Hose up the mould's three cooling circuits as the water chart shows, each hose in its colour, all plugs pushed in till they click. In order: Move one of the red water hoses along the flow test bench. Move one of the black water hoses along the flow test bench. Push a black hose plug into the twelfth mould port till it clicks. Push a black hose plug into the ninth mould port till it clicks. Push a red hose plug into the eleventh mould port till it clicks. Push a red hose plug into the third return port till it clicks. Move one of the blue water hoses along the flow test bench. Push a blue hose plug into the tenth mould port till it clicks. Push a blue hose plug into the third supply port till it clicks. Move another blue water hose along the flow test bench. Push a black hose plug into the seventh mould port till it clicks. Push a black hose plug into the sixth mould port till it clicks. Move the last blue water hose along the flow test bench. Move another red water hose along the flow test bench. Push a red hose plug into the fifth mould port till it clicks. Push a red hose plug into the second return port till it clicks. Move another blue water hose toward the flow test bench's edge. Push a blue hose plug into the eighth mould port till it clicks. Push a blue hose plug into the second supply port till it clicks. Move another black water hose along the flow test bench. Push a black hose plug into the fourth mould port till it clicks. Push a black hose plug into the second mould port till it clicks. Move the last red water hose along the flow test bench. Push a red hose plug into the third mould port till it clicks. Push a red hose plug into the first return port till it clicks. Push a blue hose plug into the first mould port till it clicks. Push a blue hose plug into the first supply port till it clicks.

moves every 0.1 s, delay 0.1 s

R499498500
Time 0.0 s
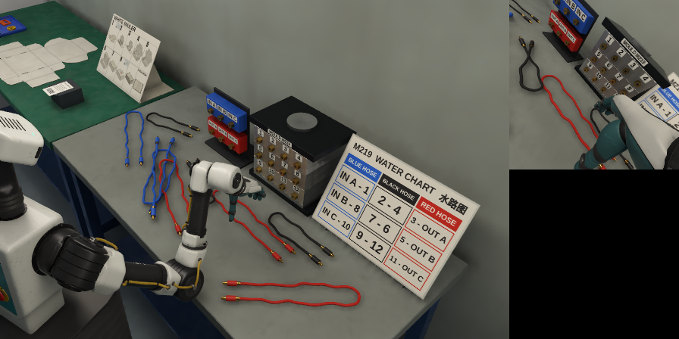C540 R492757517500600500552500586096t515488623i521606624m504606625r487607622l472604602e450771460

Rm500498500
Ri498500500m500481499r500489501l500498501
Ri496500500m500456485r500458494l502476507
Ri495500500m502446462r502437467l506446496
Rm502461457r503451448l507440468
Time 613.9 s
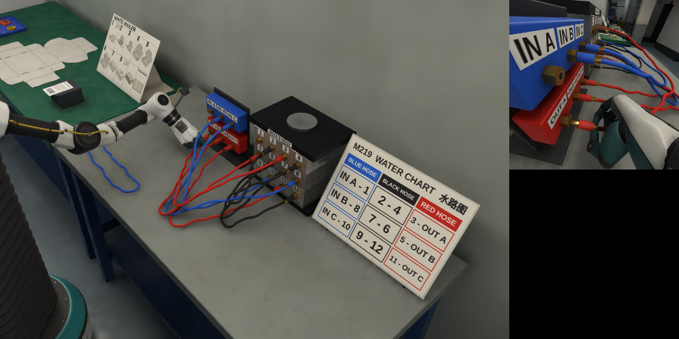C540 R453777624543586528554500416000t515535606i519555608m506545563r490543555l478542551e358735576

hold
hold
R498497498
hold
R498497498
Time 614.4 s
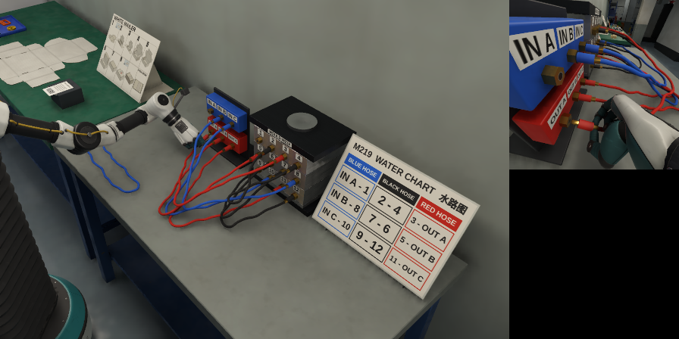C540 R453777624543586528554500416000t515535606i519555608m506545563r490543555l478542551e358736575

hold
hold
R499496500
hold
R500496501i502490495
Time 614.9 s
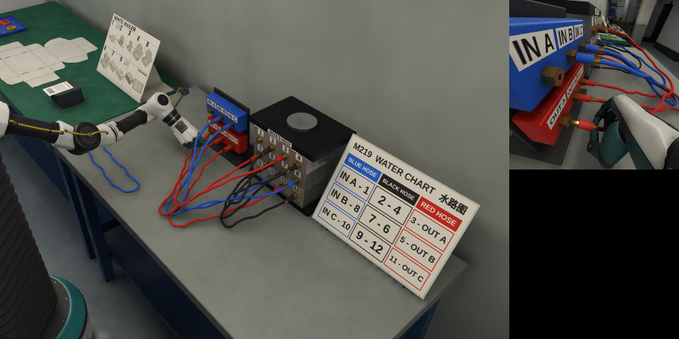C540 R453776624543586528554500416000t515535606i519555608m506545563r490543555l478542551e359735576

R501497502i502491495
R501496503i501490494
R501496502i500491495
R500493502i500490494
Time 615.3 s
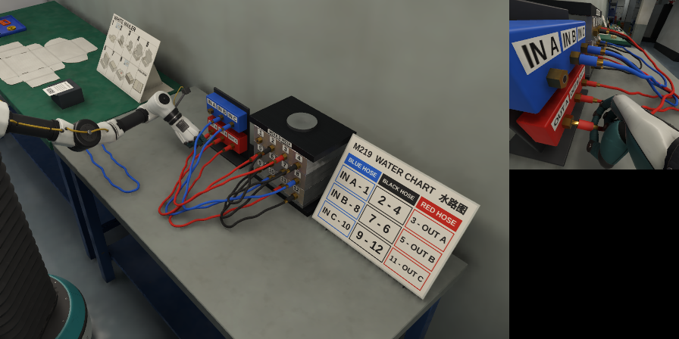C540 R454776625543586528554500416000t515535606i519555608m506545563r490543555l478542551e358734579

R499490502t504512494i502488493
R498488503t505514493i503487492
R499488503t505516491i503485491
R499490502t505518490i503484490
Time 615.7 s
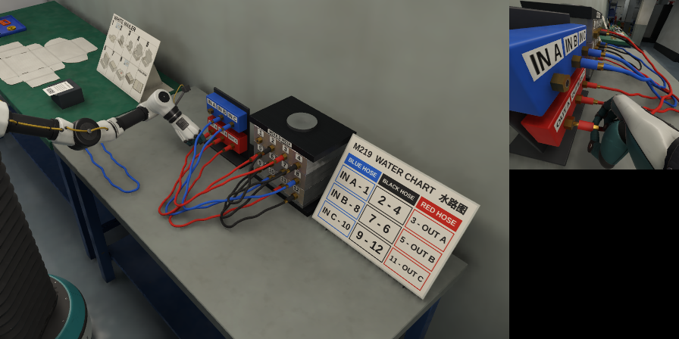C540 R453774625543586528554500416000t514536606i519556608m506545563r490543555l478542551e358733579

Rt506519488i504482488
Rt506520488i504481487
hold
hold
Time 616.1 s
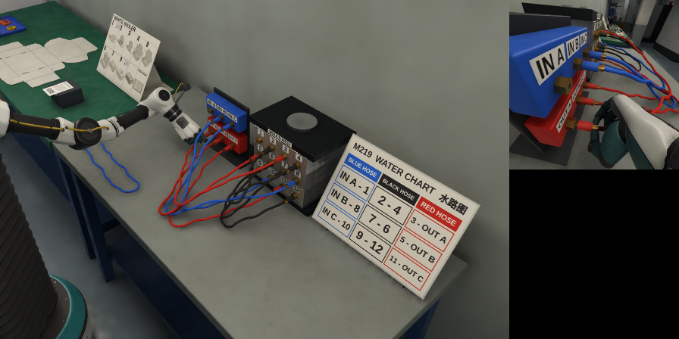C540 R453773625543586528554500416000t514536607i518556609m506545563r490543555l478542551e359733579

hold
R498494502
R498494503
R500493505
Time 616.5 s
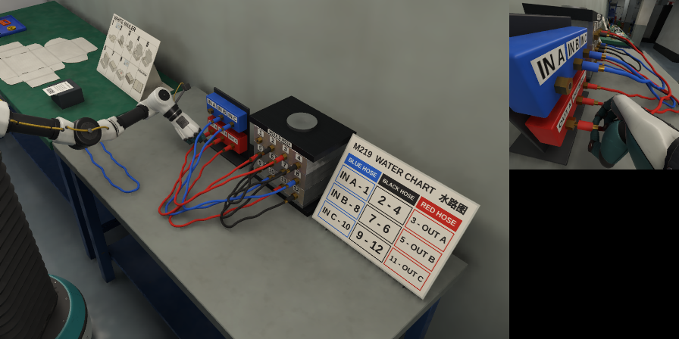C540 R453773626543586527554500416000t514536607i518556609m506545563r490543555l478542551e358733579

R501493507
R503493509
R504493511
R504494512
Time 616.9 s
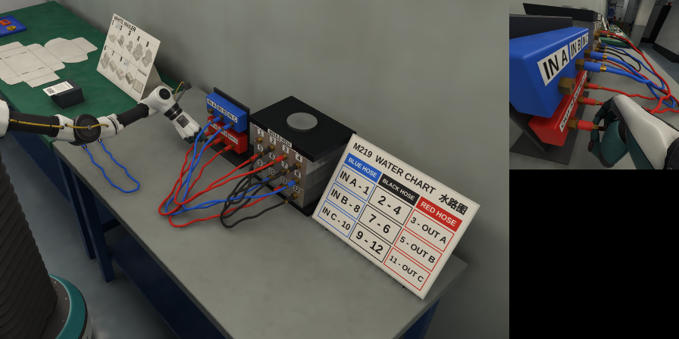C540 R454772627543586527554500416000t514537607i518556609m506545563r490543555l478542551e357729584

R503494511
R503494511
R503494510
R502494506
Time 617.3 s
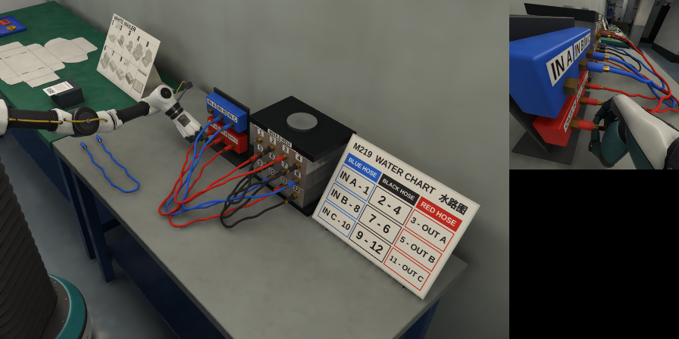C540 R455772627543586526553500415000t513538607i518557609m506545563r490543555l478542551e357727588

R500494502
R500495502
hold
hold
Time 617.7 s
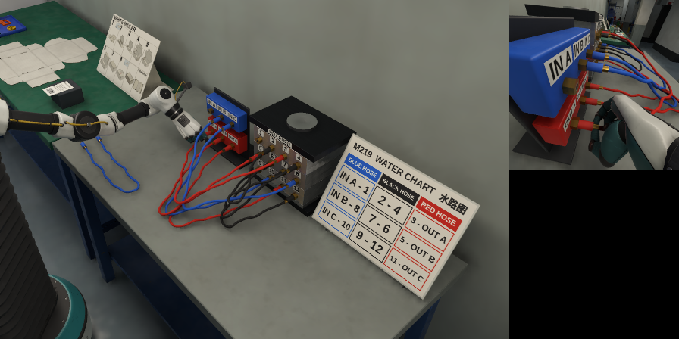C540 R455773627543586527554500416000t514537607i518557609m506545563r490543555l478542551e358730584

R499496502r500500501
R498497500t505513492i503486491m500500502r500499502l501500501
R498496499t504502498i501498496m500499507r500499503l501498505
R497495499t503493501i499507499m500499507r500497507
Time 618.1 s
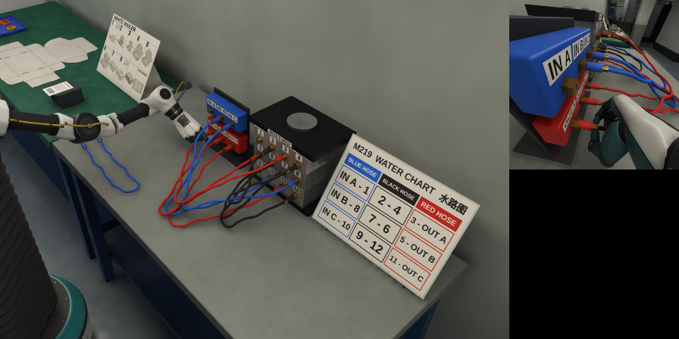C540 R454773627543586528554500416000t514537607i518557609m506545564r490542556l478542552e358731582

R494488498t503491501i499508499r500498509
R489482497t503491501i499507499m500500502r500499508l500500502
R480480498500499500500t501497499i500503500m500500502r500501505l500500502
R472481501500497501500i500500501m500500504r500501501
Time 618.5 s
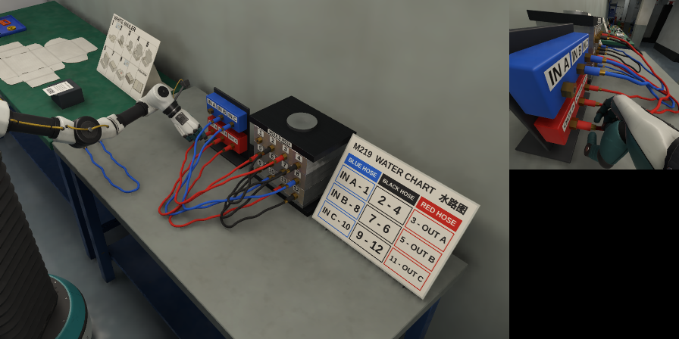C540 R451768627544586528554500416012t518528608i517566607m506544571r490540566l478540557e359734576

R466486505500492501500i500499500l500500502
R462492509499487501500i500499500
R460497511499484501500t500501500
R459499511499482502500l501499501
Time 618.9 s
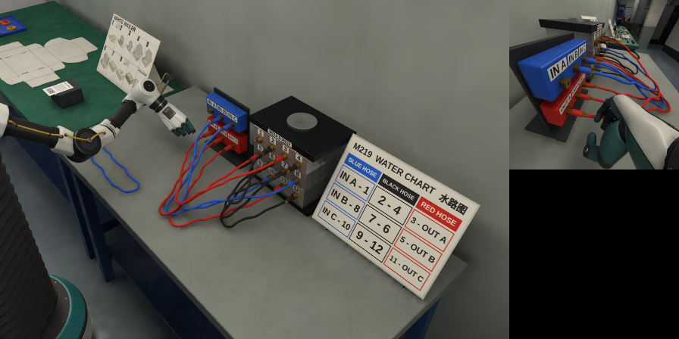C540 R437764630539586533565500424011t518529606i518565608m506543574r490541566l478540559e360740565

R460501510498481502500
R463501509498481502500
R465502508498481502500
R466501507499481502500
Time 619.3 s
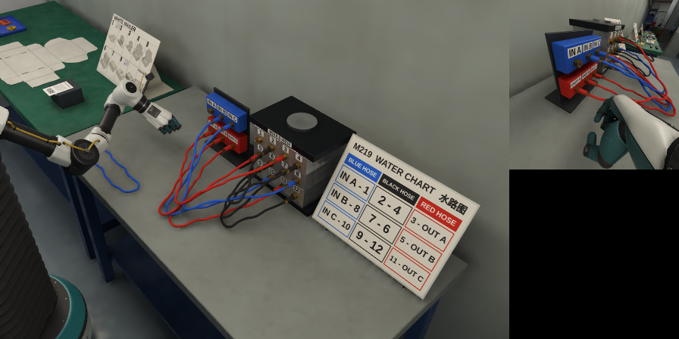C540 R421765635527588540583500444010t518529607i518565608m506543574r490540566l479539560e361742555

R467501505499481501500
R467500504498482501500
R468500503498482501500
R468500504498481501500
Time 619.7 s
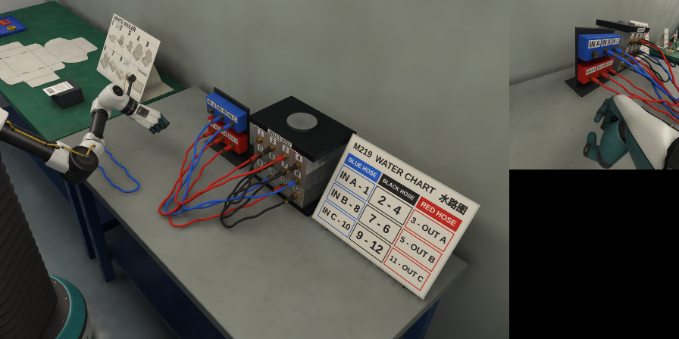C540 R407766637515589543595500468010t518529607i518565608m506543574r490540566l479539560e363741545

R469501503498481501500
R469501502498482501500
R468501501499482500500
R466500501499481500500
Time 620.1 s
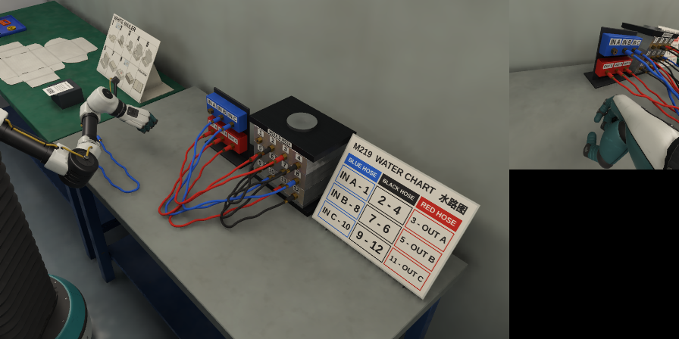C540 R394767638503590543600500494010t518529607i518565608m506543574r490540566l479539560e366737538

R464501500498481500500
R463501500498482500500
R462501500498482500500
R461502500498482500500
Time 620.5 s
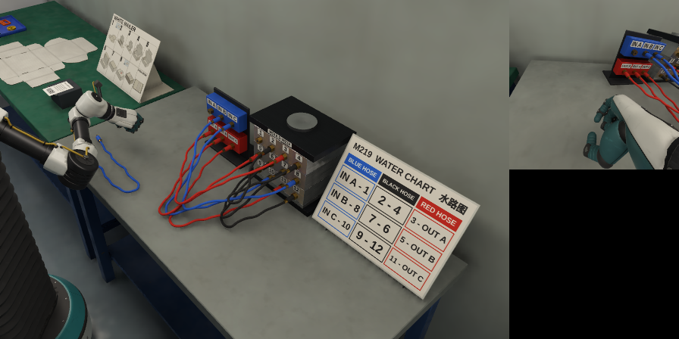C540 R379768638492591540598499520010t518529607i518565608m506543574r490540566l479539560e367735533

R459504500498482500500
R457506500498482500500
R460507501499485500500
R464509501499488500500
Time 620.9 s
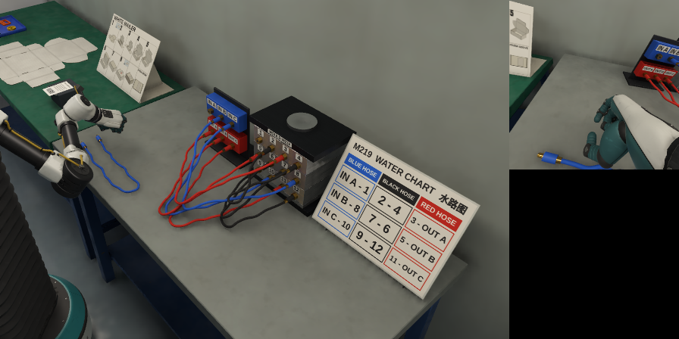C540 R362770637483592534589500545010t518529607i518565608m506543574r490540566l479539560e357747531

R475511500499493499500
R485510500500497499500
R492508500500499500500
R496504500
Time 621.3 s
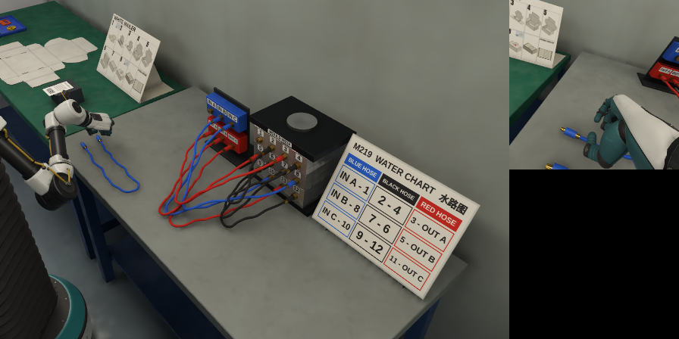C540 R352774637481593532585500553010t518529607i518565608m506543574r490540566l479539560e344757532

R498501501
hold
hold
hold
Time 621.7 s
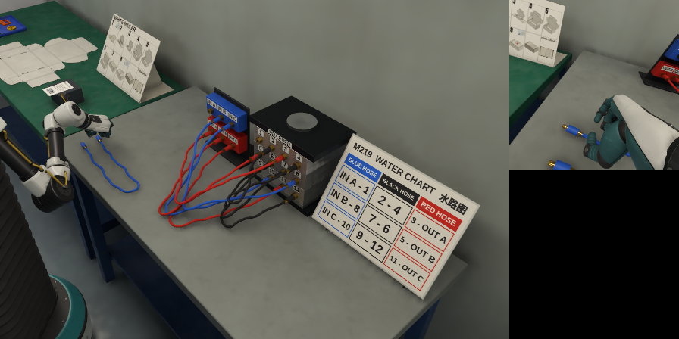C540 R352775637480593532585500553010t518529607i518565608m506543574r490540566l479539560e343758532

hold
hold
R499500501
R499500502
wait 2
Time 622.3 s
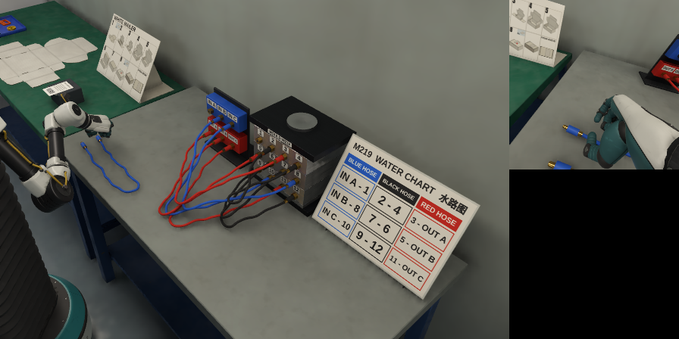C540 R352776638480593532585500553010t518529607i518565608m506543574r490540566l479539560e343758533

hold
R496508505
R493517509
R492522512
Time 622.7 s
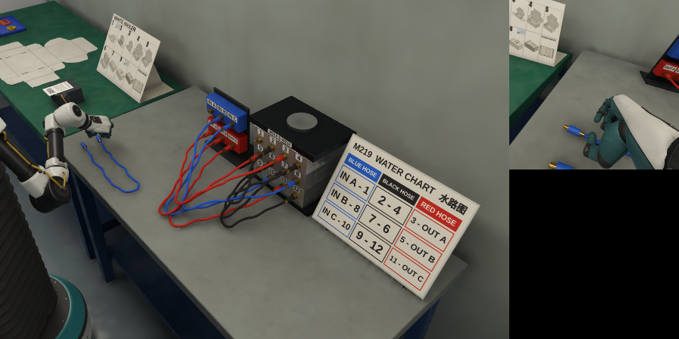C540 R351779640480593532585500553010t518529607i518565608m506543574r490540566l479539560e337762535

R492522511
R494520508
R496517504500501500500
R499512501
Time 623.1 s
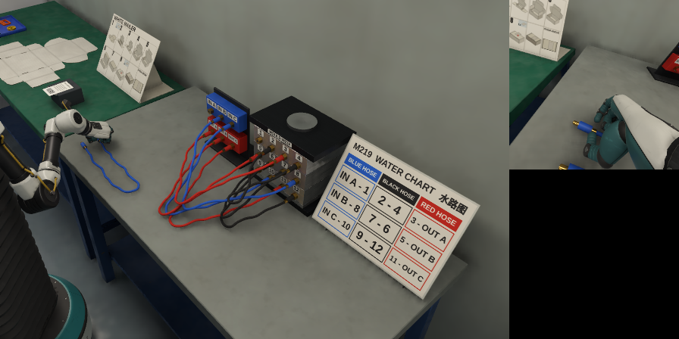C540 R349788643480593531585500552010t518529607i518565608m506543574r490540566l479539560e327766537

R499508500
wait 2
Rt499500500
hold
Rt499504500i500495500
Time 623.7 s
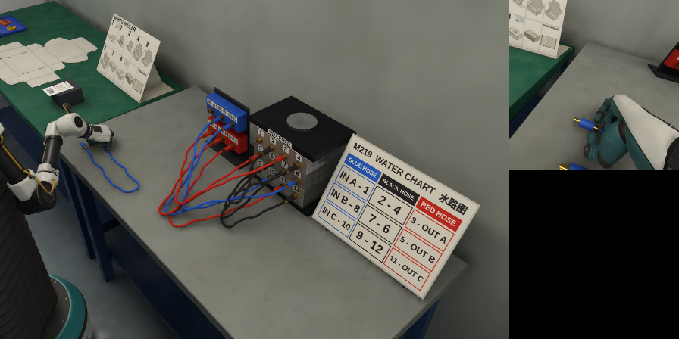C540 R349791643480593532585500552010t518530606i518565608m506543574r490540566l479539560e326767537

hold
Rt500504500i501495500
Ri501495500
Rt500500499i500497499
Rt501507496i502491495m500500498r500500497l500500498
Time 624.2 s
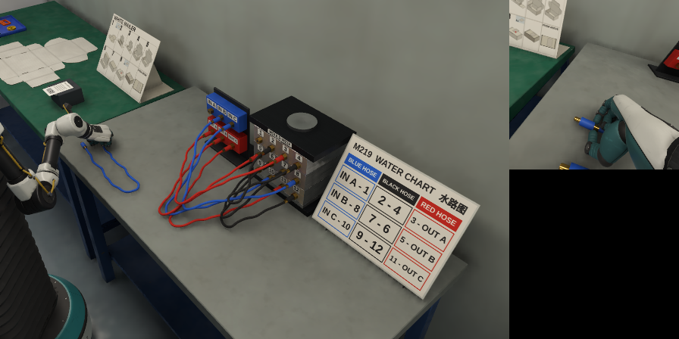C540 R349790643480593532585500552004t518533607i518560608m506543574r490540566l479539560e326767537

Rt502514492i503487491m500500497
Rt501510495i502490494m500500497r500500497l501500497
Rt501507497i499494497m500500497r500500497l501501497
Ri498494498m500500497r500500497
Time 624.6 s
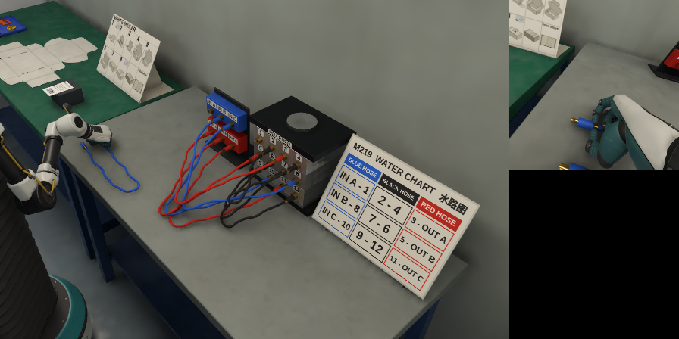C540 R349791643480593532585500552000t517535605i521556606m506544571r490540563l479539557e326767537

Rm500500497r500500497l500500498
Rt501507497i501493497m500500497r500500497l500500498
hold
Rt501508497i501492497m500500497r500501497l500501498
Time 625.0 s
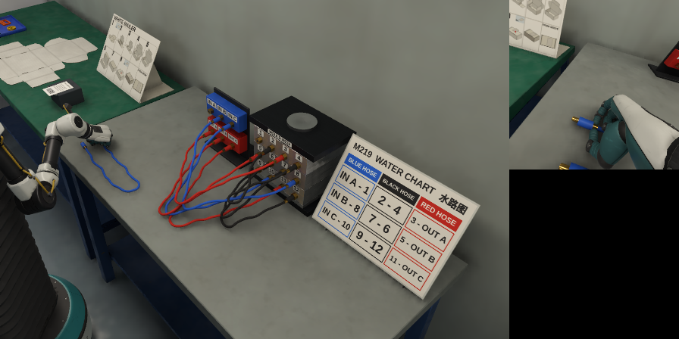C540 R349791643480593532585500552000t517535605i519556607m506544567r490540559l479540554e326767537

R499497500
R501488501m500500497l500501498
R504478502i501492496m500501498r499501499l500501499
R511469505501502500500
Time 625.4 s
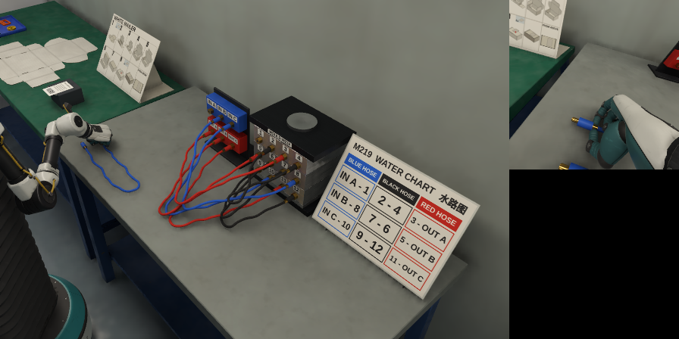C540 R349788643480593532585500552000t517535606i519556608m506544564r490541557l478541551e329766538

R519464508501506500500
R528463512501510500500r500502499
R534465514501514501500
R539467512501516501500
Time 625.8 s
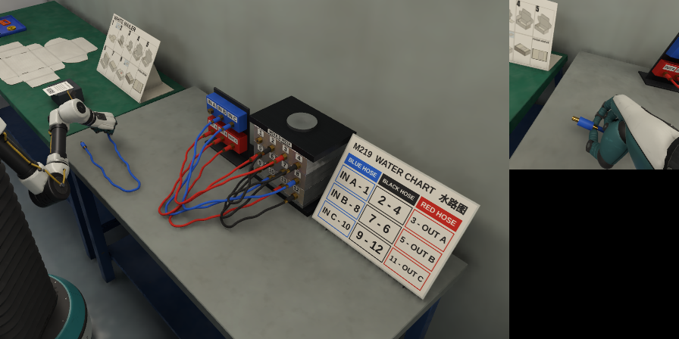C540 R359774647484592535590500543000t517535606i519556608m506545563r490543556l478541551e341760546

R539468507501517500500
R537470501501518500500
R536471497501518500500
R536471494501518500500
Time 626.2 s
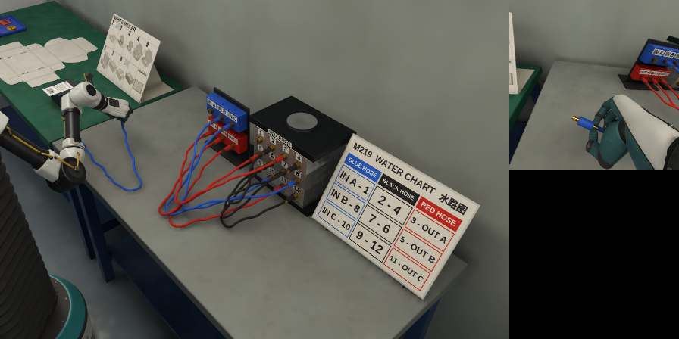C540 R376762649492591540598501519000t517535606i519556608m506545563r490543556l478541551e353751552

R536471491501518499500
R536471488501518499500
R538471486501518499500
R539473486502517500500
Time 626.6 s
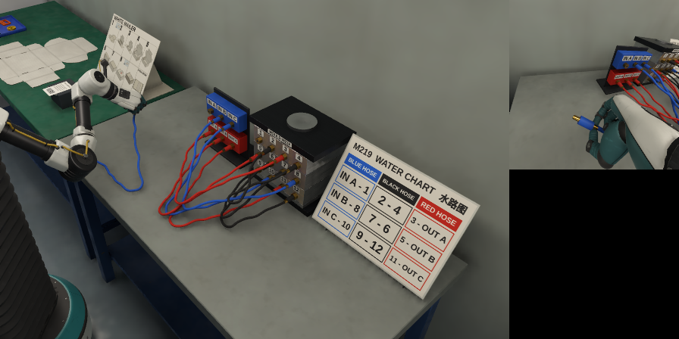C540 R392750645503591542600500493000t517535606i519556608m506545563r490543556l478541551e363739553

R542475488502516500500
R544479490501515499500
R543483492500512499500
R541488494500508499500t502511495i502490495
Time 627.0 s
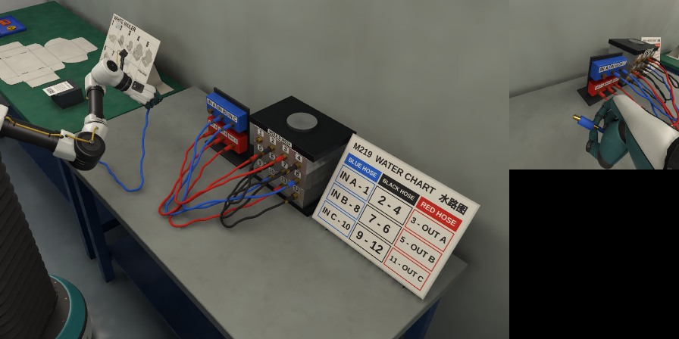C540 R411741640513590542595500470000t517535606i519556608m506545563r490543556l478541551e370729554

R534492496500505499500t502510495i502491495
R520496498t502512494i502489494
Rt502514493i502488493
Rt502513493
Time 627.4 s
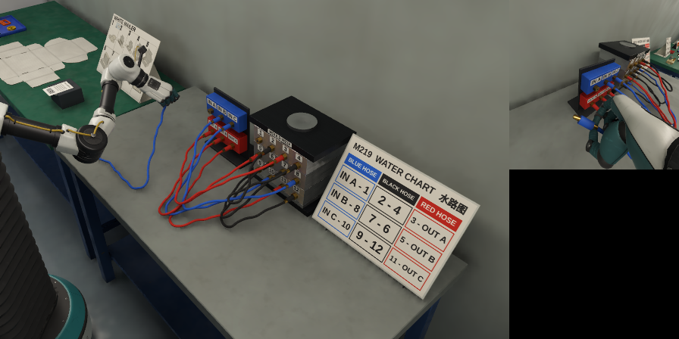C540 R424739639515590541593500464000t517535606i520556608m506545563r490543556l478541551e371726555

R498498499t501509496i500492496m500501499l500501499
hold
hold
B500499498
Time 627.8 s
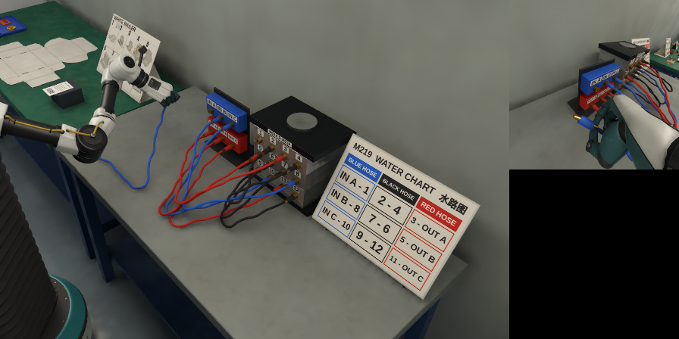C540 R423739639516590541593500464000t517535606i519556608m506546562r490544556l478542550e371726555

B498493491
B496485480
B494476468
B492469459
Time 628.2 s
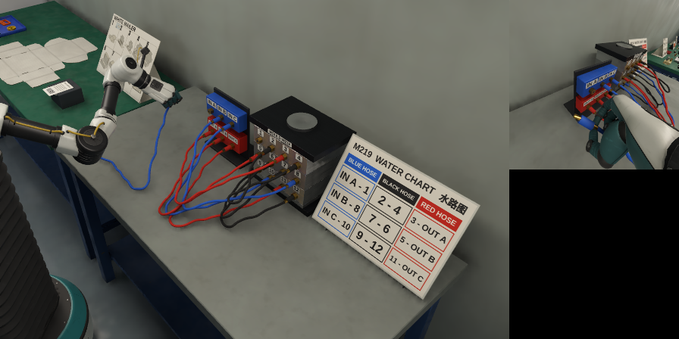C540 R430739631518590540592499461000t517535606i519556608m506546562r490544556l478542550e378726546

B490465454
B489462450
B489463450
B490466453
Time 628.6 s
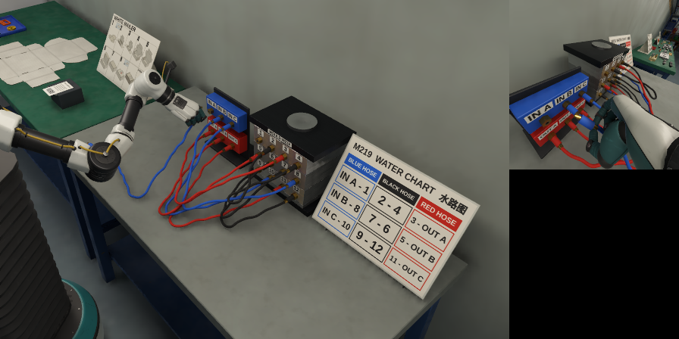C540 R457739599523590538586500448000t517535606i519556608m506546562r490544556l478542550e392726523

B492471460
B494478471
B496486481
R498497502500500500500
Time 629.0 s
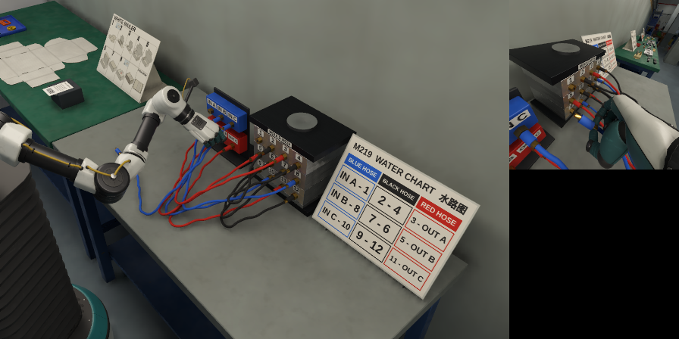C540 R472739573527590535580500440000t517535606i519556608m506546562r490544556l478542550e399726506

hold
hold
hold
hold
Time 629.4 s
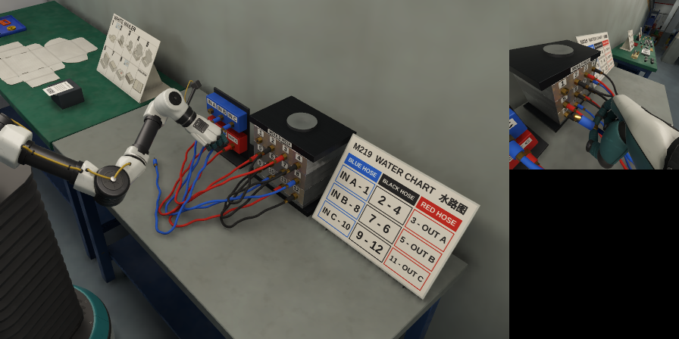C540 R472738572527590535579500439000t517535606i519556608m506546562r490544556l478542550e399726506

R501500498
hold
hold
R509504497501502499500
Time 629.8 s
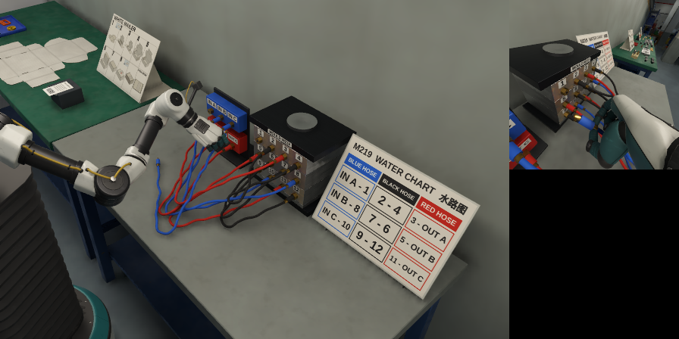C540 R473739572527590535579500439000t517535606i519556608m506546562r490544556l478542550e399726506

R521510494501505499500
R531516491502509498500
R533517492503512496500t502511494i502490494l501499501
R528516498503511496500t502513493i503488493
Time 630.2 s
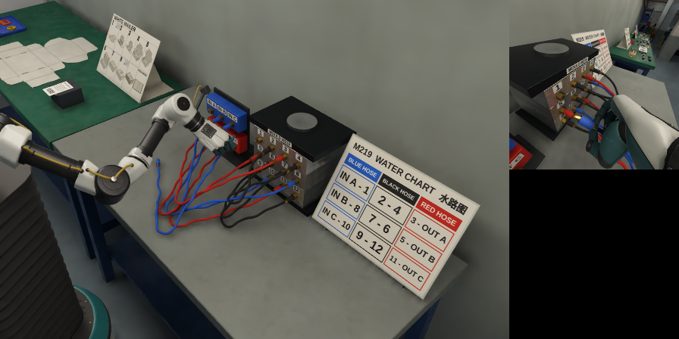C540 R483744569532588535574500432000t517535606i519556608m506546562r490544556l478542550e397730514

R521512504503508497500t502515492i503486492
R513507507501505498500t502516491i503485491
R508504506500503498500t503518489i504484489
R504502505t503517490
